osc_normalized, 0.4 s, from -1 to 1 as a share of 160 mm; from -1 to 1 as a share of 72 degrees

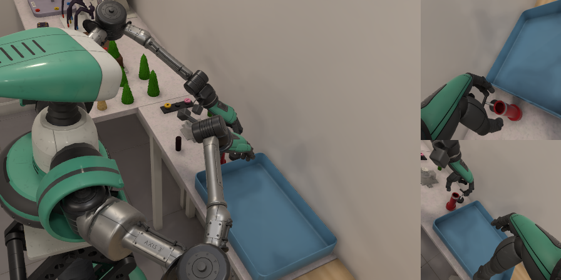R 418 -117 265, 0 0 -100, 92 40 0, 96, tips 15 -12 123, 21 106 124, 4 106 125, -13 107 122, -28 104 102. L 526 111 140, -1 1 -100, -86 50 1, 54, tips 15 -12 124, 24 -81 125, 6 -82 125, -10 -40 66, -21 -39 59. Base. Camera 8 -799 1057, 34 66 -67, 91 -40 7

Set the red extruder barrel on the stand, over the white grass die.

[0.000, 0.000, 0.000, 0.000, 0.000, 0.000, -1.00, 0.000, 0.000, 0.000, 0.000, 0.000, 0.000, 0.000, 0.000, 0.000, 0.000, 0.000, 0.000, 0.000, 0.000, 0.000, 0.001, 0.001, -0.024, 0.000, 0.000, 0.000, -0.07, -0.001, -0.016, 0.000, 0.000, 0.016, 0.000, 0.000, 0.016, 0.003, 0.000, 0.000, 0.000, 0.000, 0.000, 0.000, 0.000, 0.000, 0.000]
